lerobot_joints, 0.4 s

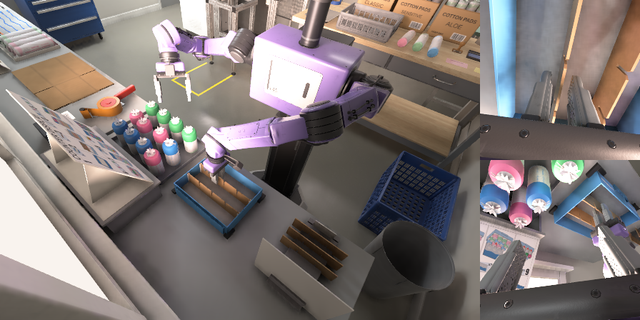R joints 148 117 56 137 -48 -109 19, 374 -334 277, 37 37 -85, -71 70 0, 94. L joints 103 -7 54 82 -51 -66 3, 433 -88 52, 0 0 -100, 100 -6 0, 24. Torso joints 775. Base. Camera 829 268 808, -53 -35 -77, -59 81 5
{"right_j1.pos": 147.7, "right_j2.pos": 117.4, "right_j3.pos": 55.7, "right_j4.pos": 136.8, "right_j5.pos": -47.6, "right_j6.pos": -109.1, "right_j7.pos": 18.9, "right_grip.pos": 100, "left_j1.pos": 102.8, "left_j2.pos": -7.1, "left_j3.pos": 54.5, "left_j4.pos": 82.3, "left_j5.pos": -51.0, "left_j6.pos": -66.0, "left_j7.pos": 3.4, "left_grip.pos": 25, "t1.pos": 775.5, "forward.pos": 0.0, "left.pos": 0.0, "turn_left.pos": 0.0}

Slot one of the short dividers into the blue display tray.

{"right_j1.pos": 147.6, "right_j2.pos": 117.5, "right_j3.pos": 55.7, "right_j4.pos": 136.9, "right_j5.pos": -47.6, "right_j6.pos": -109.1, "right_j7.pos": 18.9, "right_grip.pos": 100, "left_j1.pos": 104.0, "left_j2.pos": -6.7, "left_j3.pos": 55.0, "left_j4.pos": 83.2, "left_j5.pos": -50.2, "left_j6.pos": -66.6, "left_j7.pos": 3.6, "left_grip.pos": 25, "t1.pos": 775.7, "forward.pos": 0.0, "left.pos": 0.0, "turn_left.pos": 0.0}
